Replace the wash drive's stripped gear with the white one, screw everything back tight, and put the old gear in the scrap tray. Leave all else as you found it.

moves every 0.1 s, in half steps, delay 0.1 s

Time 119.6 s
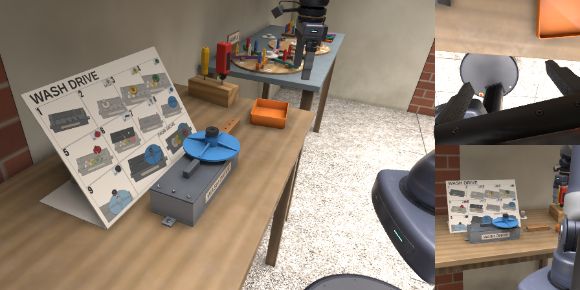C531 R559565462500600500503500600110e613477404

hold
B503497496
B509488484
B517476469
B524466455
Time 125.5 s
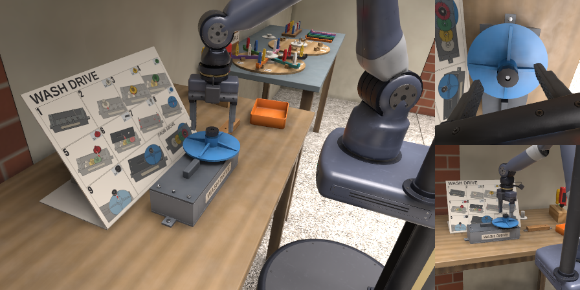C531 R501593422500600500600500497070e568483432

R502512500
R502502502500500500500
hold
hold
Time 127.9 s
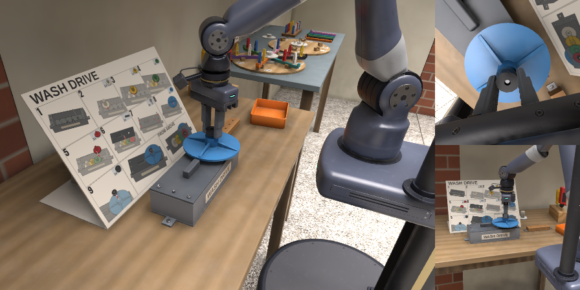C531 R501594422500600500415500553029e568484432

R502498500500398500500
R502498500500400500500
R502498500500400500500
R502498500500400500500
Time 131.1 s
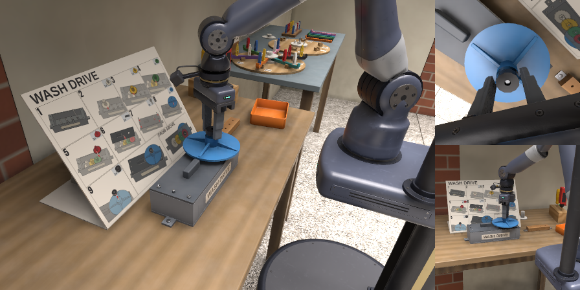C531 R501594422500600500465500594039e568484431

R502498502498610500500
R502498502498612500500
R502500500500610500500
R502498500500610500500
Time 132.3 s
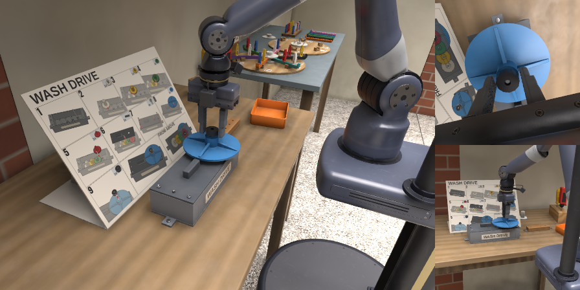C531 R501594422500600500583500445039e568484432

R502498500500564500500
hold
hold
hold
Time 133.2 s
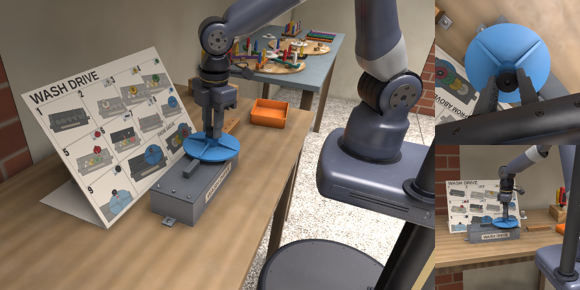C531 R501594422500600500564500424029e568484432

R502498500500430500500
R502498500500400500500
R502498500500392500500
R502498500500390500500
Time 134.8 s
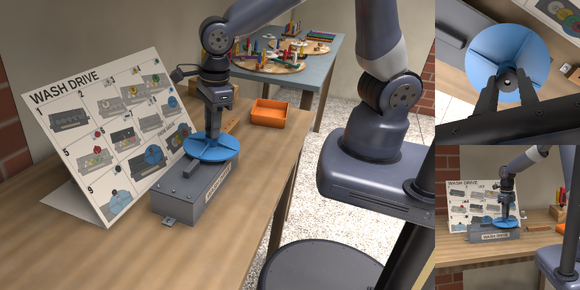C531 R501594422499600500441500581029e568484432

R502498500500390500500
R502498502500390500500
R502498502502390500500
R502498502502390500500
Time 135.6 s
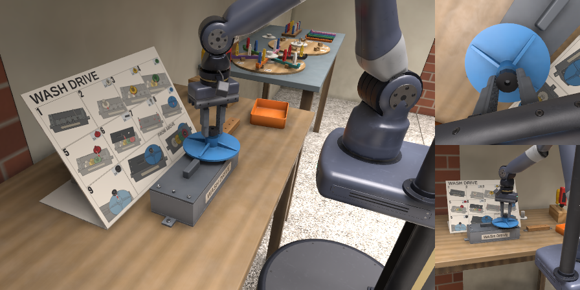C531 R501594422500600500425500433029e568484432

R502498500500390500500
R502498500500416500500
R502498502500458500500
hold
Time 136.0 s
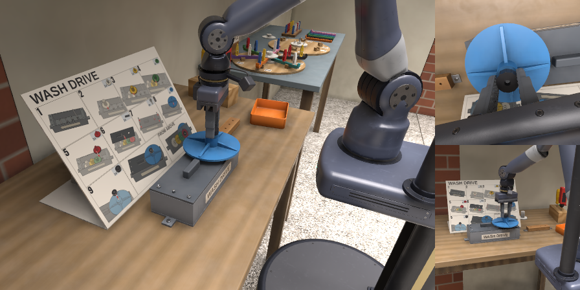C531 R501594422500600500485500401029e568484432

hold
R502498502500500502510
hold
hold
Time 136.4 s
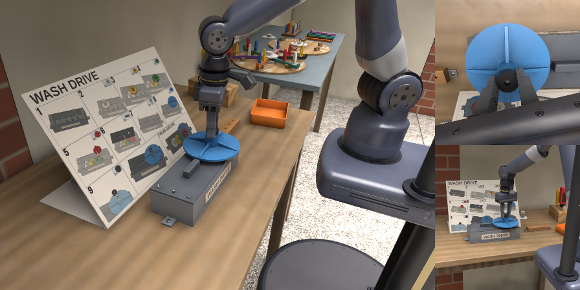C531 R501594422500600500487500401031e568484432

hold
R500498500500508500500
R500498500500548500500
R502500500500588500500
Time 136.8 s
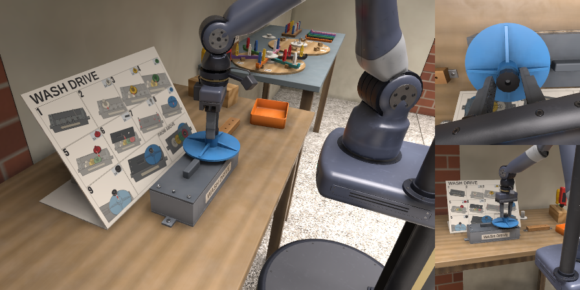C531 R501594422500600500480500402039e568484432

R502500502500606500500
R502498502500610500500
R502498502500610500500
R502498500500610500500
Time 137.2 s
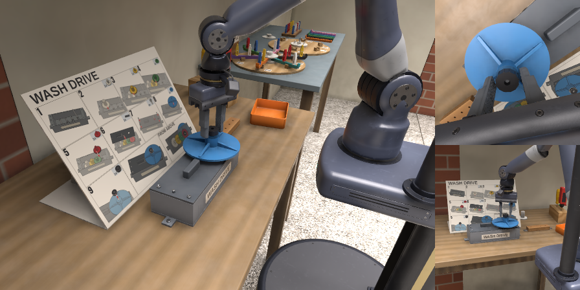C531 R501594422500600500416500446039e568484432

R502500500500610500500
R502500500500610500500
R502498502500610500500
R502498502500608500500
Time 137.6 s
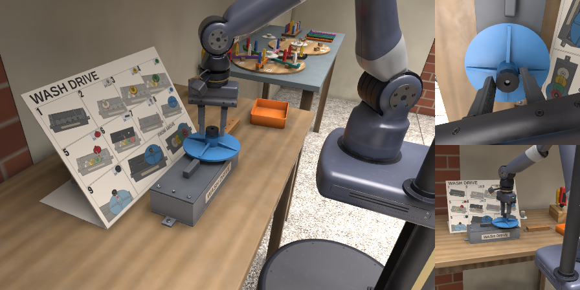C531 R501594422500600500404500527039e568484432

R502498502500610502500
R502500500500612502500
R502500500500610500500
R502500502498610500500
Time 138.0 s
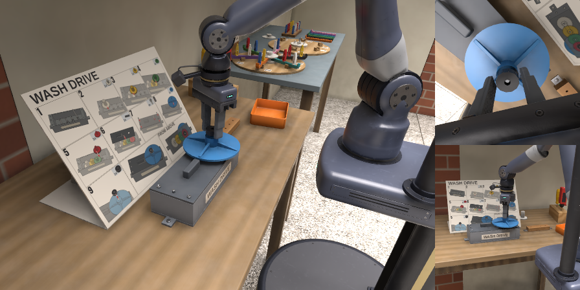C531 R501594422500600500456499590039e568484432

R502498502498608500500
R502498502500610500500
R500498500500612500500
R502498500500610500500
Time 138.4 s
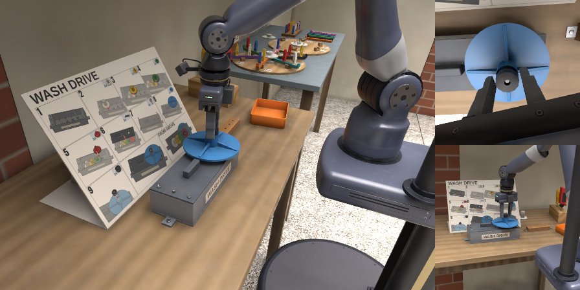C531 R501594422500600500526500596039e568484432

R502498502500610500500
R502500502500610502500
R502500500500610502500
R502498500500610500500
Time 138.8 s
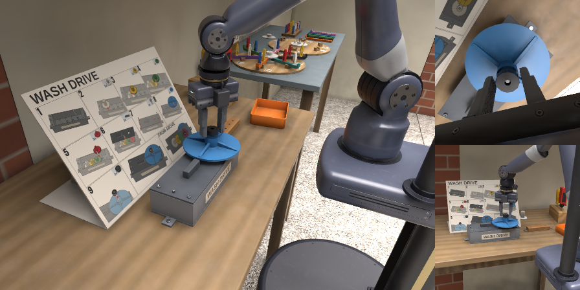C531 R501594422500600500594500535039e568484432

R502498502500610500500
R502500502500610500500
R502498500500610500500
R500498500500602500500
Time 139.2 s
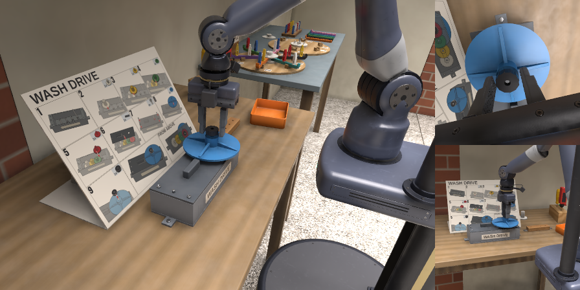C531 R501594422500600500589500454039e568484432

R500498502500564502500
R502500502500524502500
hold
hold
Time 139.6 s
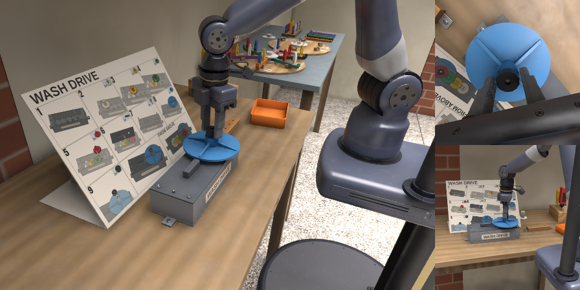C531 R501594422500600500564500423039e568484432

R502498500500498500461
hold
hold
hold
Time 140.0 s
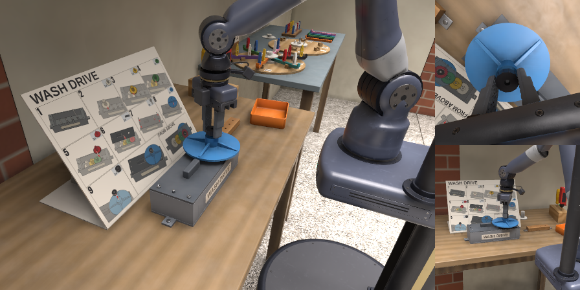C531 R501594422500600500565500424029e568484432

R502498502500492500500
R502498502500454500500
R502498502500414500500
R502498502500394500500
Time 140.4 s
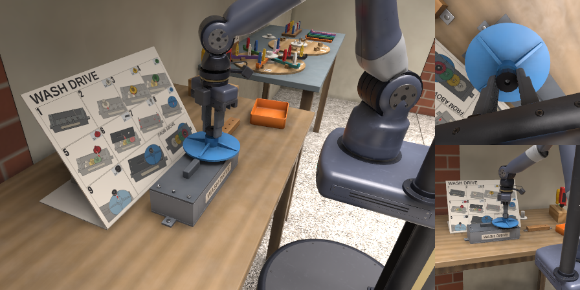C531 R501594422500600500581500442029e568484432

R502498502500390500500
R502498502500388500500
R502498502500390500500
R502498502500390500500
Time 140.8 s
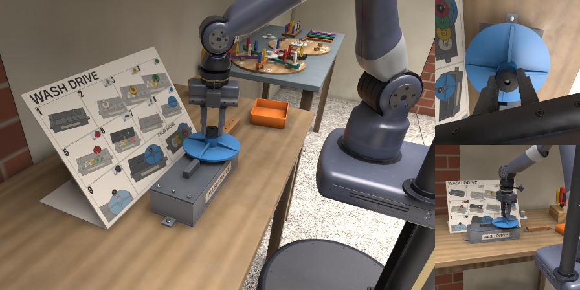C531 R501594422500600500599500511029e568483432

R502498502500390500500
R502498502500390500500
R502498502502390500500
R502498502502390500500
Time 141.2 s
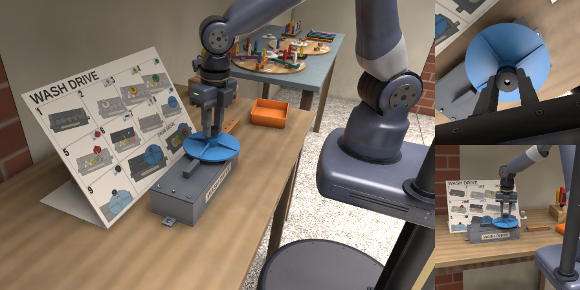C531 R501594422500600500550501587029e568483432

R502498502500390500500
R500498502500388500500
R500498502502390500500
R500498500502390500500
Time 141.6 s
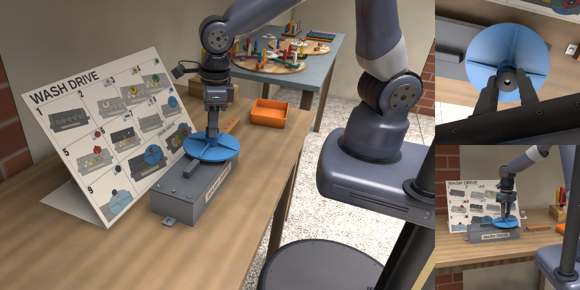C531 R501594422500600500469500595029e568484432

R502498500500390500500
R502498500500390500500
R502498500500390500500
R502498500500390500500
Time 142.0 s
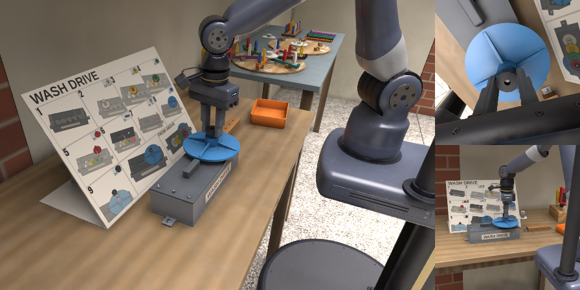C531 R501594422500600500409500541029e568484432

R502498500500390500500
R502498500500390500500
R502498500500390500500
R502498500500390500500
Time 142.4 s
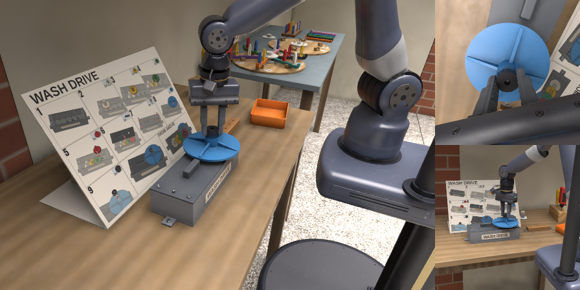C531 R501594422500600500408500460029e568484432

R502498500500388500500
R502498500500390500500
R502498500500398500500
R502498500500438500500
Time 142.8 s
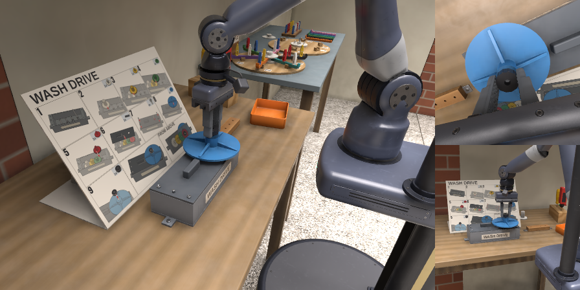C531 R501594422500600500468500405029e568484432

R502498500500478500500
hold
hold
R502498500500500500510
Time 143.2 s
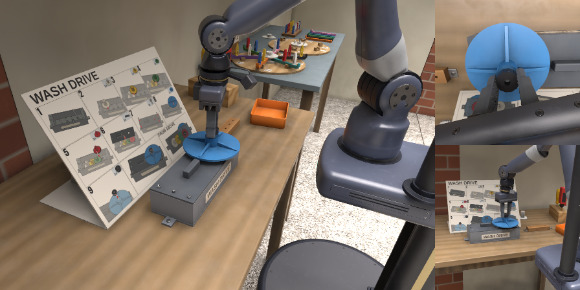C531 R501594422500600500487500401029e568484432

hold
hold
hold
R502500502500508500500
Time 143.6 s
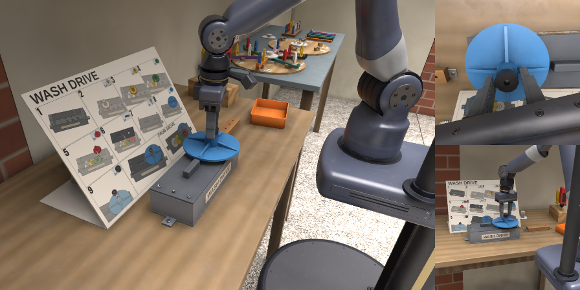C531 R501593422500600500487500401039e568484432

R502500502500548500500
R502498502500588500500
R502498502500606500500
R502498502500610502500
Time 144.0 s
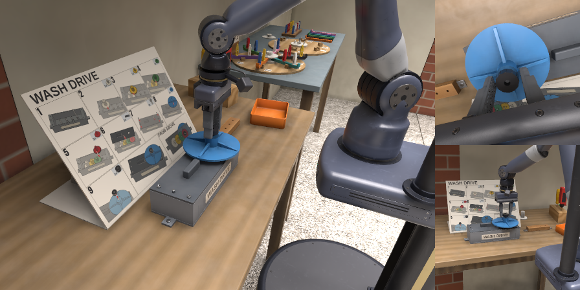C531 R501593422500600500445500417039e568484432

R502500502500610502500
R502500500500610500500
R500498500500610500500
R500498500500610500500
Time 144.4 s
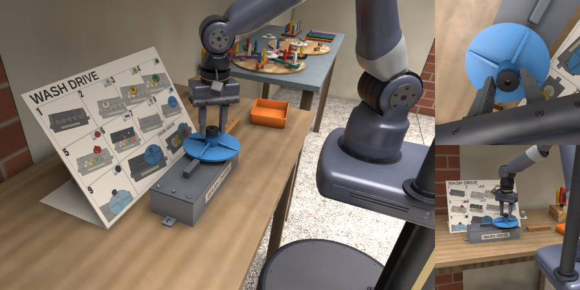C531 R501594422500600500401500485039e568484432

R502498502500610500500
R502500502500610500500
R502500502500610500500
R502498500500610502500
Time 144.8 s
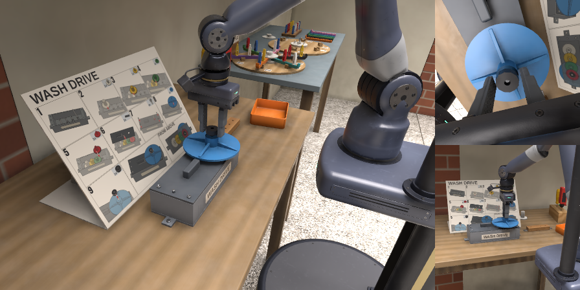C531 R501594422500600500423500564039e568484432

R502498500500610502500
R502498502498612500500
R502500502498608500500
R502500502500608500500
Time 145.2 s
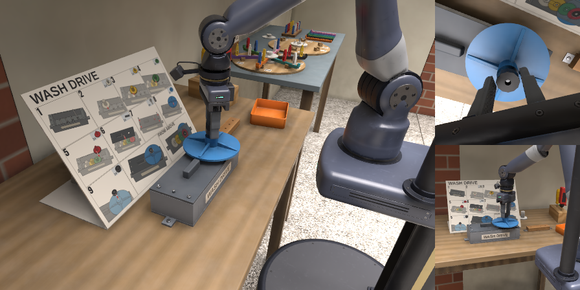C531 R501593422500600500496500600039e568484432

R502498500500610500500
R502498500500610500500
R502498500500610500500
R502500502500610500500
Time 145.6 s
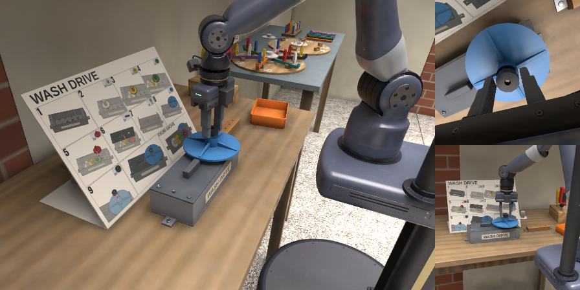C531 R501593422500600500571500570039e568484432

R502500502500612502500
R502498502500610502500
R502498500500608500500
R500498500500608500500
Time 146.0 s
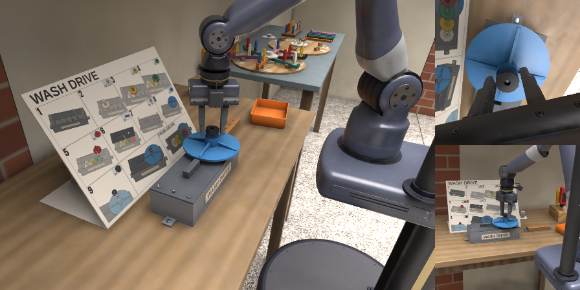C531 R501593422500600500600500494039e568483432

R500498500500612500500
R502498502500604500500
R502500502500564500500
R502500502500522502500
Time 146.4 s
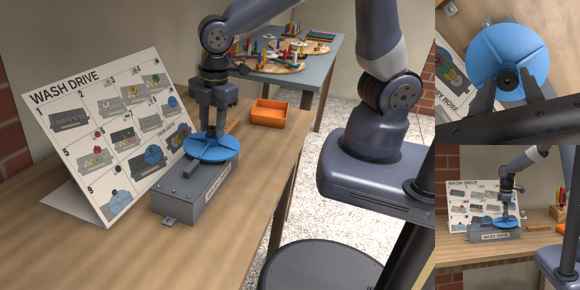C531 R501593422500600500567500426039e568484432

hold
hold
R502498500500498500461
hold
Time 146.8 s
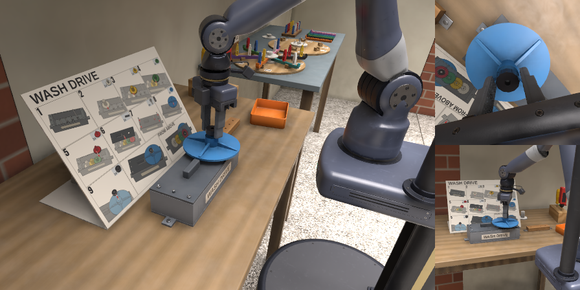C531 R501593422500600500564500424039e568483432

R502498502500500500500
hold
R502500502500492500500
R502500502500454500500
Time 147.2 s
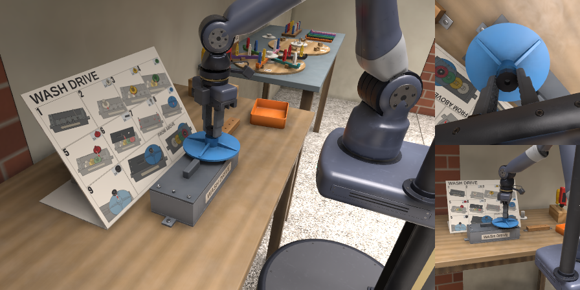C531 R501593422500600500565500424029e568483432

R502498502500412500500
R502498502500394500500
R502498502500390500500
R502498502500390500500
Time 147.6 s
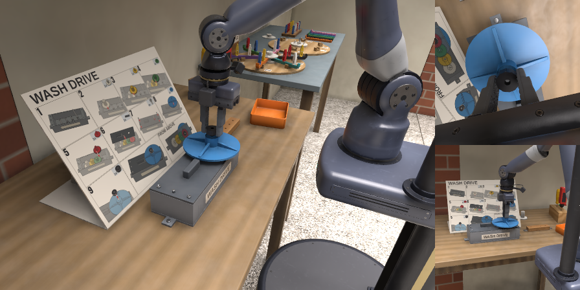C531 R501593422500600500598500479029e568483432

R502498502500390500500
R502498502500390500500
R502498502500392500500
R502498502502390500500
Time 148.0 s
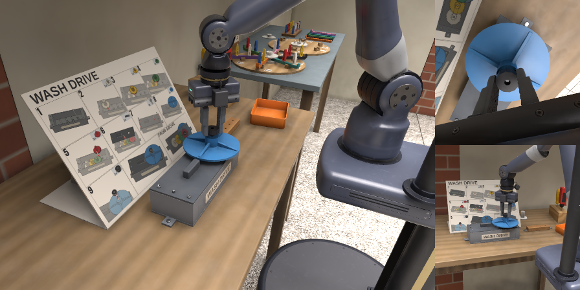C531 R501593422500600499581501559029e568483432

R502498502502390500500
R502498502500390500500
R502498502500390500500
R502498502502390500500
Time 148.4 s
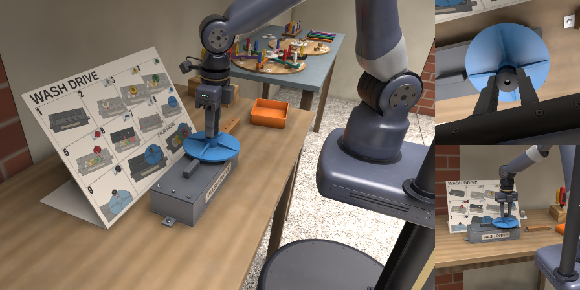C531 R501593422500600499511501599029e568483432

R502498502502388500500
R502498500500388500500
R502498500500390500500
R502498500500390500500
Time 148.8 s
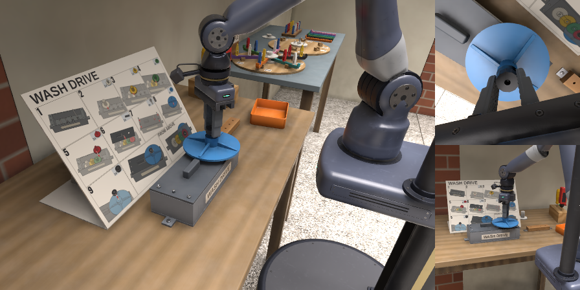C531 R501593422500600500433500574029e568483432

R502498502500390500500
R502498502500390500500
R502498500500390500500
R502498500500390500500
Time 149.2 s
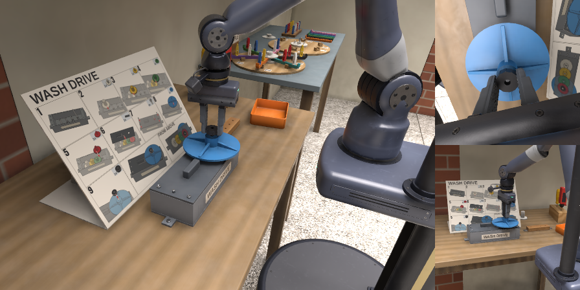C531 R501593422500600500400500500029e568484432

R502498500500390500500
R502498500500390500500
R502498500500390500500
R502498500500390500500
